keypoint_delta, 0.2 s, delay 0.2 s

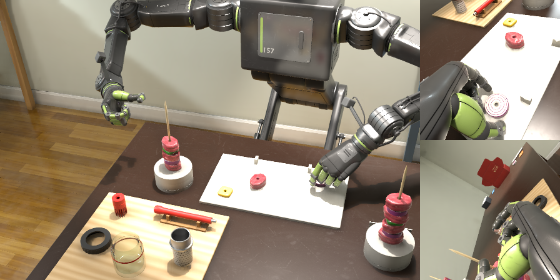R -232 705 1128, 83 -13 -54, -53 6 -84, 34, tips 16 13 109, 15 81 110, 7 43 74, -10 40 66, -21 39 60. L 253 885 1032, -21 93 30, 82 0 58, 34, tips 15 -13 124, 15 -80 125, 7 -43 74, -10 -40 66, -21 -39 60. Base. Camera 917, -3 59 81, 100 5 0

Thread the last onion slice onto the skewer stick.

R500500500498500496502500504t500501501i500500500m500500499r500500499l500500499 L499510501503500503495500498t500500500i500500500m500500500r500500500l500500499 B500500500
